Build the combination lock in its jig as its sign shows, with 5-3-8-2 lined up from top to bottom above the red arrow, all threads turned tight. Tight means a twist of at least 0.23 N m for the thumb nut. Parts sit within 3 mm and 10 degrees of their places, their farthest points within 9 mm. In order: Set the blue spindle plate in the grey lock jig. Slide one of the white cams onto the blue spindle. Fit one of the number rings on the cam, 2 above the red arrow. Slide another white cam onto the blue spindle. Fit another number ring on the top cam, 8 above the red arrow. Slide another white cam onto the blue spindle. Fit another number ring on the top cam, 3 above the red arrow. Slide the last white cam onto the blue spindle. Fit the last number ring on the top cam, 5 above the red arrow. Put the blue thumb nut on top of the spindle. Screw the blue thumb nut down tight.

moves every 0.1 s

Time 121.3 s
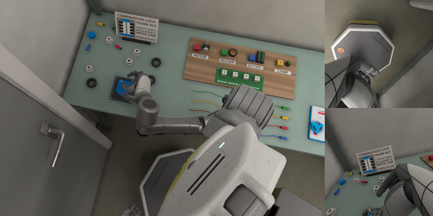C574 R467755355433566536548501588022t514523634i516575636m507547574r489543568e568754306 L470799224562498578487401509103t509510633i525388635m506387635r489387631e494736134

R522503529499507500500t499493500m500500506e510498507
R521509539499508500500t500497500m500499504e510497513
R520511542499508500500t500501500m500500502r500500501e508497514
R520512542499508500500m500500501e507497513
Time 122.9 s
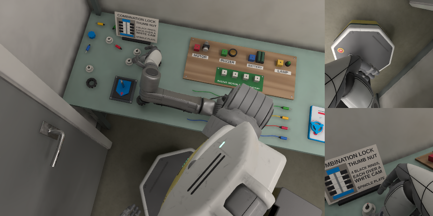C574 R480770395445567550569504572026t514521634i516580636m507547580r489543571e568752319 L470799224562498578487401509103t509510633i525388635m506387635r489387631e494736134

R491511509i500494500
R489513511t501504500i500494500
R491511510t501504500i500495500
R494508507i500494500
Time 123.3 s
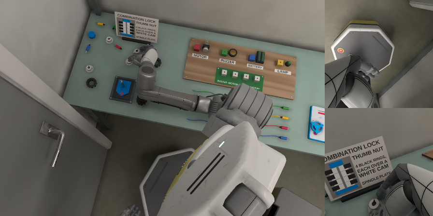C574 R475775399445567549569504572017t515527634i516572636m507547580r489543571e564752321 L470799225562498578487401509103t509510633i525388635m506387635r489387631e494736134

R497504504t501504500i500494500
R499501501t500504500i500494500
Rt501504500i501494500
Rt501504500i501494500
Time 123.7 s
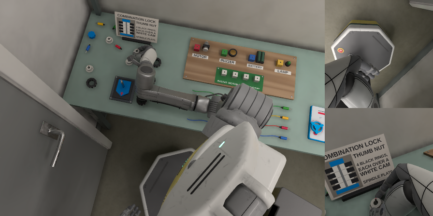C574 R474776400445567549569504572011t515530634i517566636m507547580r489543571e563752321 L470799224562498578487401509103t509510633i525388635m506387635r489387631e494736134

Rt500502500i500496499
Rt501508498i501491497m500500498r500501498
Rt501514496i502487495m500500496r500500497
Rt501515496i502487495r500500497
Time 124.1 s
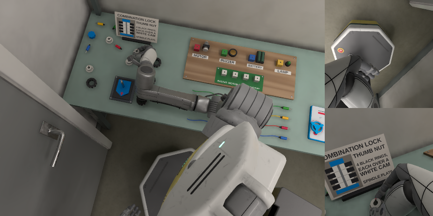C574 R474776399445567549569504572009t515531634i517564636m507547577r489543569e563752321 L470799224562498578487401509103t509510633i525388635m506387635r489387631e494736134

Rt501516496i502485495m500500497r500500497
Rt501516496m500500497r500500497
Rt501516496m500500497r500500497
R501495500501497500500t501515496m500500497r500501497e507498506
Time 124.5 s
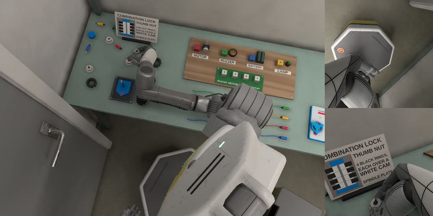C574 R474776399444567549569504573009t515531634i517565636m507547574r489544565e563752321 L470799224562498578487401509103t509510633i525388635m506387635r489387631e494736134

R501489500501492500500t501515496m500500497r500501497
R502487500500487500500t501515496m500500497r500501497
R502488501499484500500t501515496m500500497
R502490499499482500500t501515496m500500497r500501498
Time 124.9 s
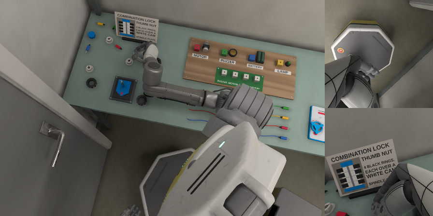C574 R474771399436567537553503585000t517541632i519554632m507547570r489545561e572750326 L470799224562498578487401509103t509510633i525388635m506387635r489387631e494736134

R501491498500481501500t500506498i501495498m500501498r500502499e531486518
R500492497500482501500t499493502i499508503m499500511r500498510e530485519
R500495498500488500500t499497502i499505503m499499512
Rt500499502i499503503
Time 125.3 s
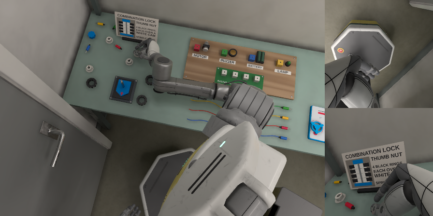C574 R474769398430567523534503594000t516537634i518559635m507547579r489543570e582744333 L470799225562498578487401509103t509510633i525388635m506387635r489387631e494736134

Ri500498501
Rt501504501i501496500
Rt500502500i500499500
R503499498500503500500t500497500i499507500
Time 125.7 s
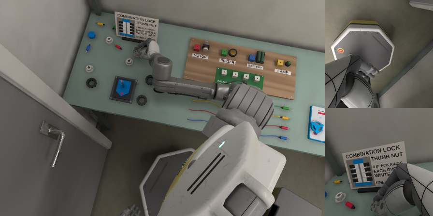C574 R474769398430567523535503594000t517541634i518557636m506547580r489543571e582744333 L470799225562498578487401509103t509510633i525388635m506387635r489387631e494736134

R505499495500506500500t499493500i498511500
R506498492500510500500t498490500i498513499
R507498490500513500500t498489500i499513500
R508498489500515500500t498489500i499512500
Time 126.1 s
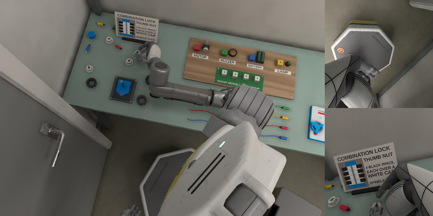C574 R477769395434567534549504587015t515529634i516572636m506547581r489543571e579748327 L470799224562498578487401509103t509510633i525388635m506387635r489387631e494736134

R508498489501517500500t498489500i500512500e480511480
R507499491501517500500e479510482
R505500493500515500500e479508485
R503501495500512500500e481506488
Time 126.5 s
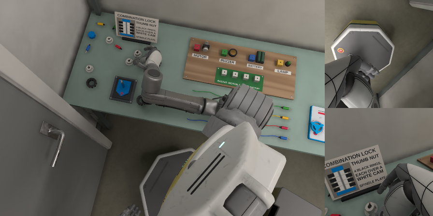C574 R480768392444567548567503574028t513520634i516582636m506547581r489543571e571752319 L470799224562498578487401509103t509510633i525388635m506387635r489387631e494736134

R502501497500510500500e483504492
R501501499500508500500
R501501499500505500500
R501500499500503500500
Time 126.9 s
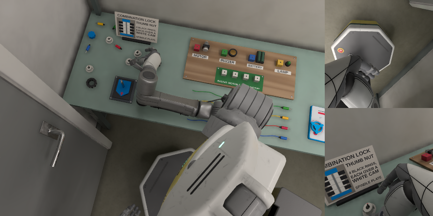C574 R480769391449567554574503567028t513520634i516582636m506547581r489543571e565753316 L470799224562498578487401509103t509510633i525388635m506387635r489387631e494736134

hold
hold
R497505505500498501500t501503500i500499500
R494510510500497501500t501506500i500496500
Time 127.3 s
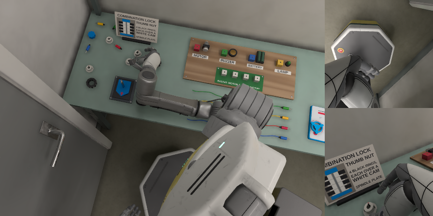C574 R479771393448567553574504568027t514521634i516581636m506547581r489543571e565753316 L470799224562498578487401509103t509510633i525388635m506387635r489387631e494736134

R492513512500498500500t501507500i500495500
R491513511t501506500i500495500
R493510508500499500500t501505500i500495500
R496506505t501504500i500495500
